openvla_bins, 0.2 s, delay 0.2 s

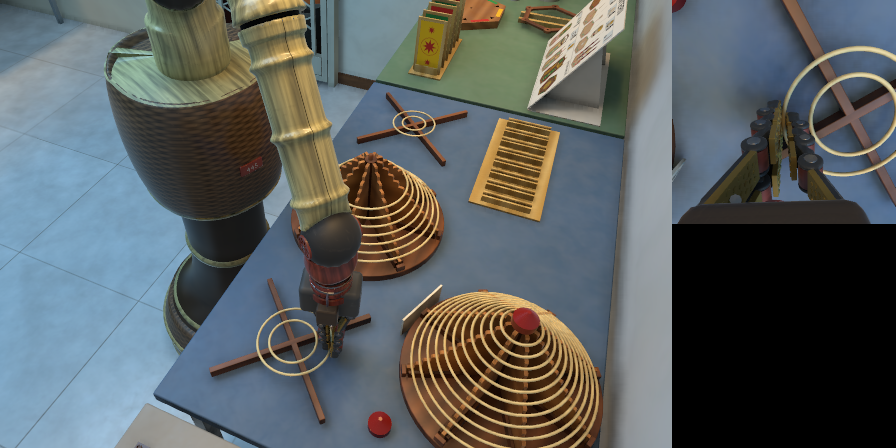R -8 205 892, 0 68 74, -99 -11 10, 4. Base. Camera 825, 0 -68 -73

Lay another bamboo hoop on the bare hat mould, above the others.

129 115 117 128 128 128 0 128 128 128
